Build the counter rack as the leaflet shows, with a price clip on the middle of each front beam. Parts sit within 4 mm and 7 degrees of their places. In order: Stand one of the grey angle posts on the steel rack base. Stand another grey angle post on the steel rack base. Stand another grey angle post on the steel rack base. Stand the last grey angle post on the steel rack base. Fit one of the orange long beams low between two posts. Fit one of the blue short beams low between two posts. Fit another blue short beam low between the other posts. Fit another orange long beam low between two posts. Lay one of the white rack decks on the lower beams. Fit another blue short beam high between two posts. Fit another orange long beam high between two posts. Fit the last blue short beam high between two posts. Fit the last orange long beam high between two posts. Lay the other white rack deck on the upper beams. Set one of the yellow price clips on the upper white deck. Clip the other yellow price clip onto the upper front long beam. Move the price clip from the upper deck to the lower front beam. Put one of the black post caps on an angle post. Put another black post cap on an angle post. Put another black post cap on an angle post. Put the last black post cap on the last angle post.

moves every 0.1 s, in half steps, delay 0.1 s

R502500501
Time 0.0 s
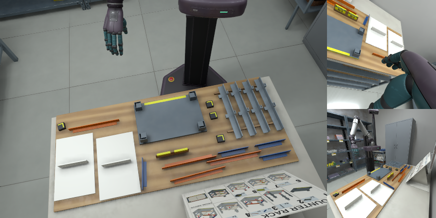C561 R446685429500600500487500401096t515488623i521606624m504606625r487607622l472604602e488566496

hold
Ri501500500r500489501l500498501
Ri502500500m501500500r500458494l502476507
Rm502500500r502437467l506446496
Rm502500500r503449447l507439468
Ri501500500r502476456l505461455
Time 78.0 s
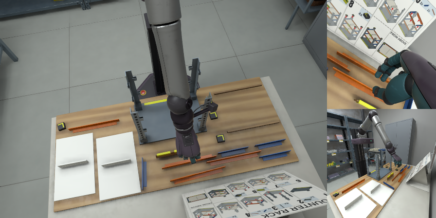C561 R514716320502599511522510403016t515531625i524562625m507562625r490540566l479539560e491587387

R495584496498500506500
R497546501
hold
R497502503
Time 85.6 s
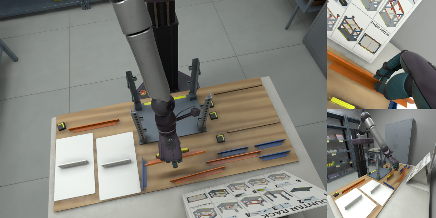C561 R499713316500600497518497402000t515539625i524553626m507554625r490543556l478542551e469587389

R502436526
R502446537500502500500
R503458547
R504474558498502499500
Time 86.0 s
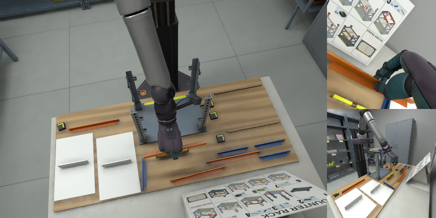C561 R500703320500600497517497402000t515540625i524553626m507554625r490543556l478542551e469579392

R504488565498502499500
R502498568
R500504570498502499500e464500513
R494514570e454512512
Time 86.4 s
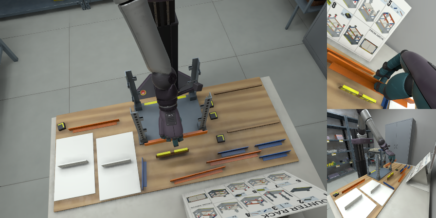C561 R500701330500600496516496401000t515540625i524553626m507554625r490543556l478542551e464575395

R485524569e450524511
R483534564e453534508
R486536554e463534504
R494526536e474528502
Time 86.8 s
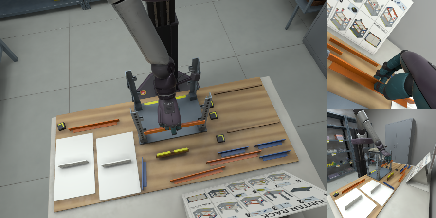C561 R498705343500600495515495401000t515539625i524553626m507554625r490543556l478542551e454579397

R498512518
hold
hold
hold
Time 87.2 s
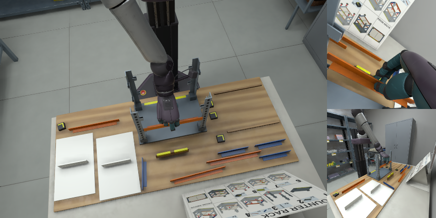C561 R498708346501600495515495401000t515539625i524553626m507554625r490543556l478542551e452581397

hold
R494500504499498502500
R490502505501496503500
R489502507501494503500
R494500506500494500500
R500498506
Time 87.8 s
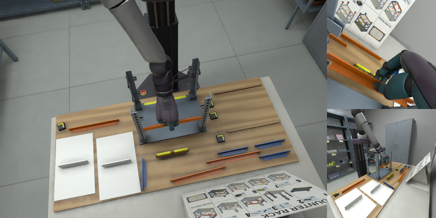C561 R496708347500600496518496402000t515539625i524553626m507554625r490543556l478542551e451581398

R504498508500500500500
R506498506500502500500
R504500506500504500500
R502500507500504500500
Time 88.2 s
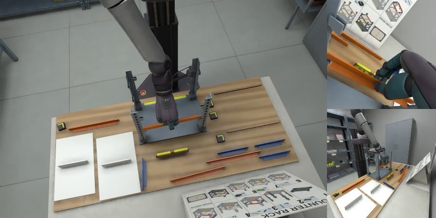C561 R496708348500600496518496402000t515539625i524553626m507554625r490543556l478542551e451581398

R499500508500506500500
R498502506
R499504504
R499510502
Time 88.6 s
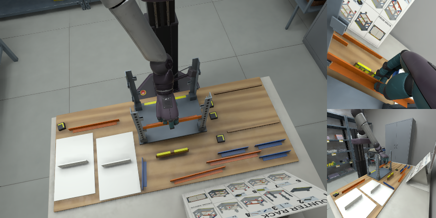C561 R497709349500600496515496401000t515539625i524553626m507554625r490543556l478542551e451582397

R499514502
hold
hold
hold
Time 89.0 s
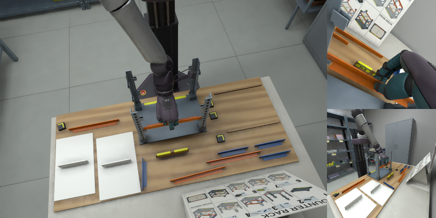C561 R497711349500600496515496401000t515539625i524553626m507554625r490543556l478542551e451583397

hold
R499504502
R499508502
R499512502
R499512502
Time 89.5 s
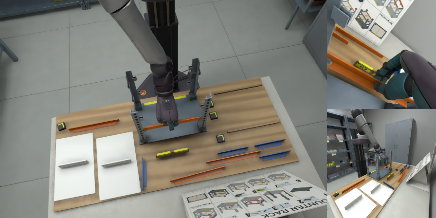C561 R496712348500600496515496401000t515540625i524553626m507554625r490543556l478542551e451584397

hold
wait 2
Rt501505499i499497499m500498499
Rt500501500i500499500m500499500
Rt500498500i500502500m500502500
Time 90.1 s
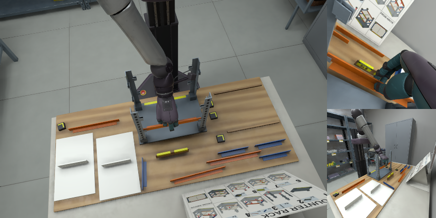C561 R496713348500600496515496401000t515539625i524553626m507554625r490543556l478542551e451586396

Rt500496500i500504500m500505500
Rt500493499i501510499m500508499r500499502l500499501
Rt500493499i500508499m500506500r501496503l501497503
R501500503i499505500r500499505l501498505
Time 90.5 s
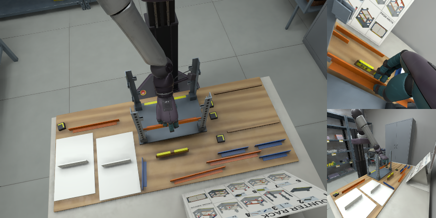C561 R496713348500600496515496401011t515534624i525559625m507560625r490542557l478541551e451586396

Rt500499500r500499504
R501480503r500500506l500500503
R502448501i500499500r500499505l500501503
R513416498t500501500r500500504l500500503e521420518
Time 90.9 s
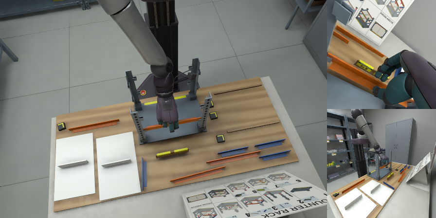C561 R496712348500600496515496401016t515531624i523562626m507562625r490540563l479539556e451585396

R534398494497498503500e547404518
R554394489496498505500e568402517
R566396486496498507500l501500501e585404516
R566406486496498505500e586414520
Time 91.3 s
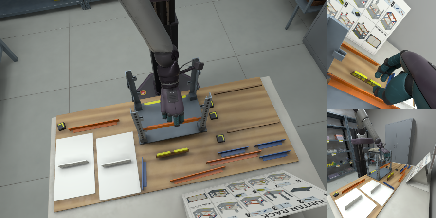C561 R502695347498600494516494401015t515532624i524561625m507562625r490540566l478539559e457570399

R557418487496498505500e579426522
R550430489496498505500
R548434489
R553440488497498503500
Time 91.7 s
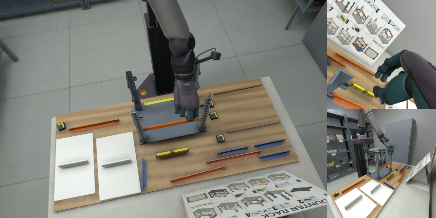C561 R513681344495600492517493402015t515532624i524561625m507562625r490540566l479539559e471557403

R555448487494498504500
R563464487494498506500
R568480485494498506500
R575492483494498506500
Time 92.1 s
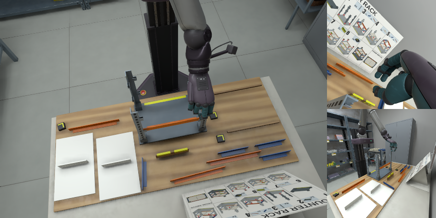C561 R523673341492599489518490402015t515532624i524561625m507562625r490540566l479539559e483550406

R575500483494498506500e560518484
R569514483e552530477
R557536487496498505500e541544467
R543556491
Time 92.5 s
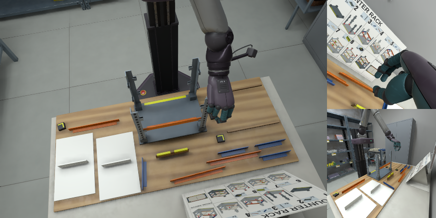C561 R536674338489598486520488403015t515532624i524561625m507562625r490540566l479539559e494552404

R534568494497498503500
R530572493
R529576495495500503500
R532588494
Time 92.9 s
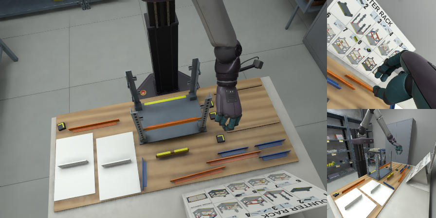C561 R542685336487598484521487403014t515532624i524561625m507562625r490541566l479539559e499562398

R536604493495498503500
R539616490495498503500e542614463
R543622491495498503500e546626469
R543622491497500503500e546630477
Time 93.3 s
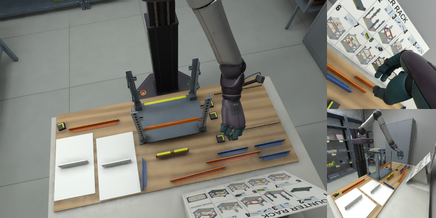C561 R549704334486597482522485403014t515532624i524561625m507562625r490541566l479539559e507578391

R543622491497500503500e552626490
R540614492495498503500e547620499
R536602493495498503500
R525574496
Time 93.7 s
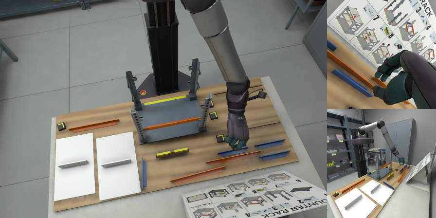C561 R557727332483596480523484404014t515532624i524561625m507562625r490541566l479539559e517605389

R513540498497500501500
hold
R497502501
hold
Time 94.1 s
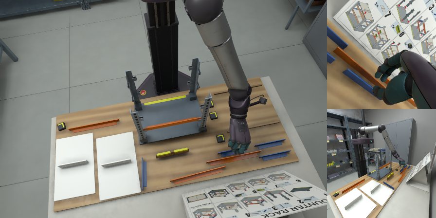C561 R559733332483596479523483404014t515532624i524561625m507562625r490541566l479539559e519611389

hold
hold
R499518502
R500538500501498498500
R499552502
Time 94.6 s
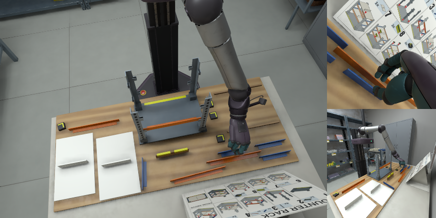C561 R559734331483596479523483404014t515532624i524561625m507562625r490541566l479539559e519611389

R498548499
R499532502
hold
Rm500501501
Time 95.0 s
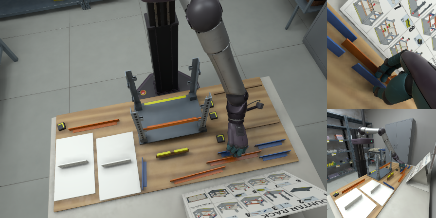C561 R559742331483596479524483404014t515532624i524561625m507560624r490541566l479539559e520619391

Rm500502501
hold
Rt500504500i500495500m500497501
hold
Rt500504500i500494500m500497501
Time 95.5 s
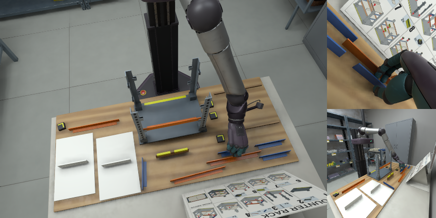C561 R560742331483596478524483404010t515534624i524559626m506558625r490541566l479539559e521620391

Rt500504500i500494500m500495500
Rt500504500i500494500m500495500
Rt500504500m500495500
R497498503t500502499i499498499m500501500
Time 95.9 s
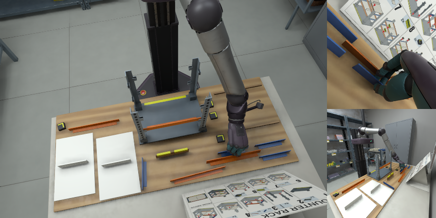C561 R560742331483596478524483404001t515537625i524553626m506553625r490541566l479539559e521620391

R497480503t500506498i499497498m500499499r500500499l500500499
R497460503t501509497i499496498m500498498r500500497l500500497
R497444501t501507498i499497499
R497444501t501506498r500500497
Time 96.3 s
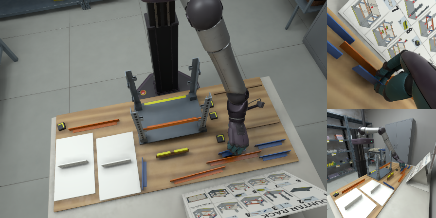C561 R559737331484596479524483404000t515538624i524552626m507553625r490540563l479539557e520614390

R497462501r500500497l500500498
Ri499496499l500500498
R497494501r500500497l500501498
hold
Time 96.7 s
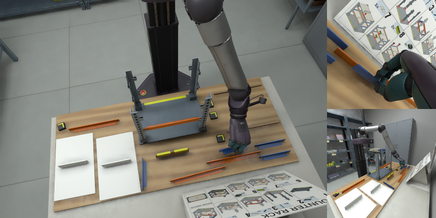C561 R559732331484596479524483404000t515538624i523552626m507553625r490540560l479540555e520610389

hold
Ri500497499r500501499l500501499
R498496506500502500500
R502490520500514500500
R506482538500526500500e515494505
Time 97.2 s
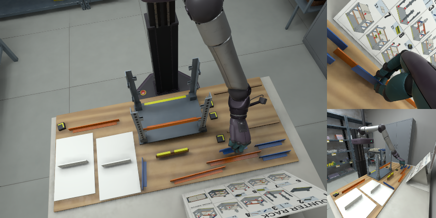C561 R559732332483596479523483404000t515538624i524552626m507553625r490541559l478541553e520610390

R509476554500536500500
R509472562502542501500
R506470563502544501500
R506468563502546501500t501507498r499501499
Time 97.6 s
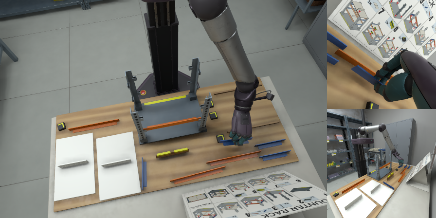C561 R561728340480596483502483401000t515538624i524552626m507553625r490541559l478541553e524607391

R502468562502546501500t501508497i499496498m499496498l500500499
R499470561502548501500r500501498
R495470558502548501500r500501498l500500498
R490470556502546501500
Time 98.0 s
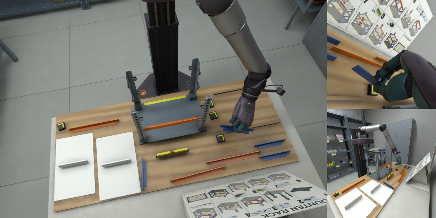C561 R562723351476597491474484405000t515538624i524552625m506553625r490542557l478541552e527605393

R485468552503546499500t501508498
R481468551503546499500
R476468547503546499500
R471470543502546501500
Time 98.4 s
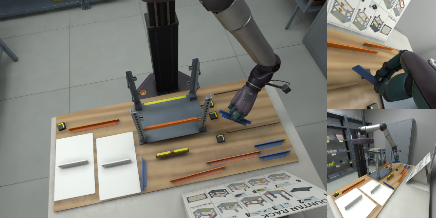C561 R560718360475597497452485414000t515538624i524552625m506553625r490543556l478541551e528604393

R465470541502546501500
R460470537502548501500
R454470535503548499500
R451470534501546498500
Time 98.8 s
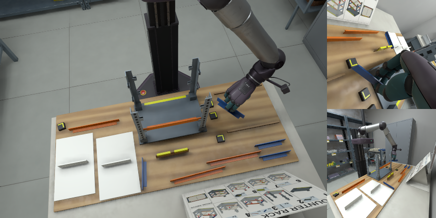C561 R555713367476597505430486430000t515538624i524552625m506553625r490543556l478541551e525602392

R447470533501546498500
R443468532502546501500
R440468528502546501500m500497499
R436470527503546499500
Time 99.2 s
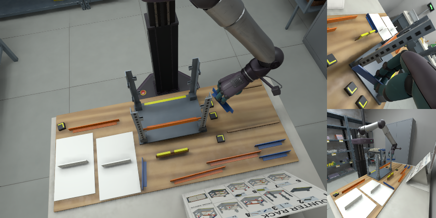C561 R545708374480597513411487456000t515538624i524552625m506553625r490543556l478541551e517597389

R435476523501542498500
R435486518501538498500m500496498
R440506509500526500500t501507498
R447522501t501505498i499497499m500497498r500500501l501500501
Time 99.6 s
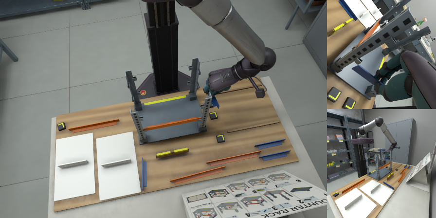C561 R535704377484597517403488477000t515538624i524552625m506553625r490543556l478541551e509594387

R463522498502504501500m500497499
Rt501506498
Rr500499501l500500501
hold
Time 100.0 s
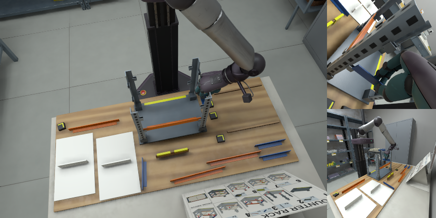C561 R528708377485597519402488483000t515538624i524552625m507553625r490543557l478541552e504596386

hold
R494500504504502501500
R490502505506506502500
R489500503506508502500
R489500501
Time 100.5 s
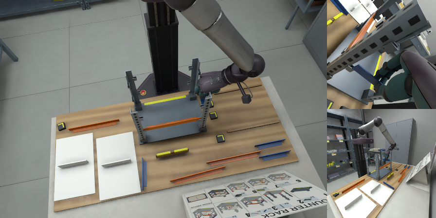C561 R528708378485597521402488483000t515538624i524552625m507553625r490542558l478541553e504596386

R492498497
R495498496
R497498495500498500500
R495500496500494500500
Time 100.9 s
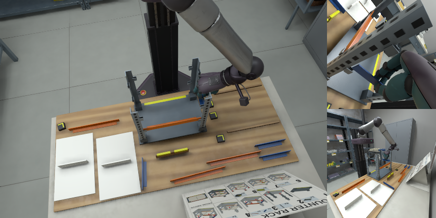C561 R527708377485596522402488486000t515538624i524552625m507553625r490542558l478541553e503597386

R494500498500492500500
R494500500500492500500
R496502501498494499500
R497506503
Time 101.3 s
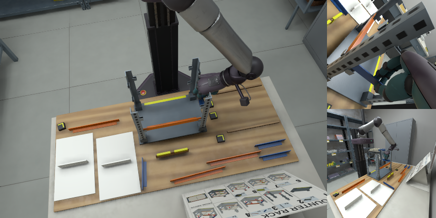C561 R526708376484596522402488482000t515538624i524552625m507553625r490542558l478541553e503596386

R497510503
R497514503
hold
hold
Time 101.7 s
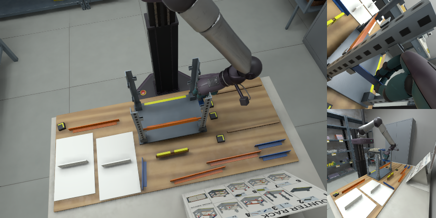C561 R526710377484596521403488481000t515538624i524552625m507553625r490542558l478541553e504598386

hold
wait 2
R497504501
R497508501
R497512501
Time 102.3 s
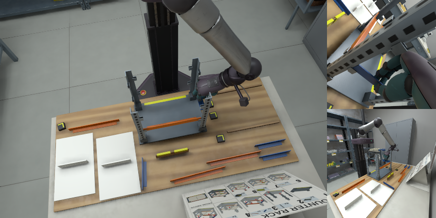C561 R526711376484596521403488481000t515538624i524552625m507553625r490542558l478541553e504599386

R497512501
hold
R497504501
hold
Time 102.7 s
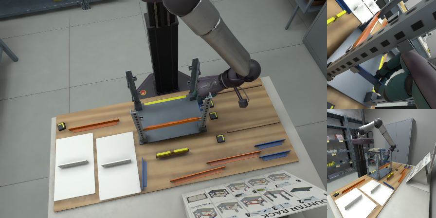C561 R526713376483596521403488481000t515538624i524552626m507553625r490542558l478541553e505600386

hold
Rt501503499i500499500m500498499
Rt501500500i500501500m500500501
Rt500498500i500502500m500502500
Rt500496500i500504500m500505500
Rt500493500i501510500m500509499r500500502l500500501
Rt500495500i501510500m500507500r500498503l500500503
Rt500498500i499507500r500497504l501498505
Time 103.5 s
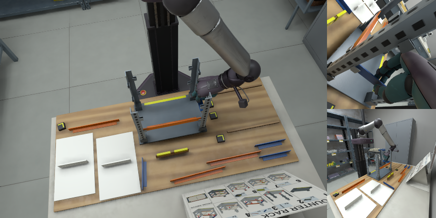C561 R526713376484596521403488481008t515534624i524556625m507558625r490542558l478541553e505600386

Rt500501500i499501500r500498504
R499480504r500500502l500500502
R499446502r500500502l500500502e483466501
R497410501i500499500r500500502
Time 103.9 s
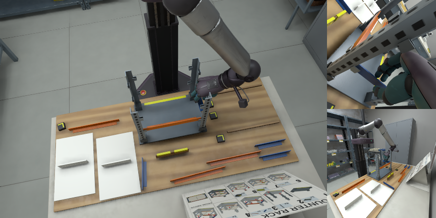C561 R526713377484596521403488481015t515532624i524562625m507562625r490539563l479540558e504600386

R496386501r500500502
R510382508500494500500r500501501
R536388518502484501500r500501501
R568416531503474499500
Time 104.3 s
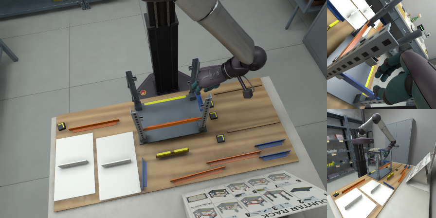C561 R526695377484597520403488480014t515532624i524561625m507562625r490539565l478540559e500587387

R594450542501464498500
R609480547501458498500
R614494544499454497500
R611498539501452498500
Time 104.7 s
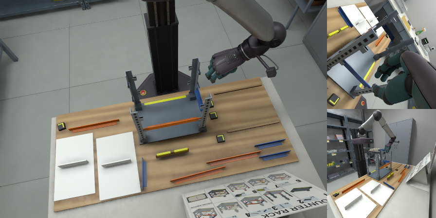C561 R541684382481597518408489462014t515532624i524561625m507562625r490540566l478540559e509580391

R606500531501452498500
R600500523501454498500
R595500513499454496500
R589498500499454496500
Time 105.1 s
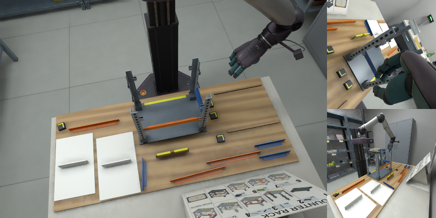C561 R560684388477597512423489437014t515532624i524561625m507562625r490540566l478540559e523582395

R584498490499452496500
R578498475501452496500
R571500465501452496500
R563512450501454496500
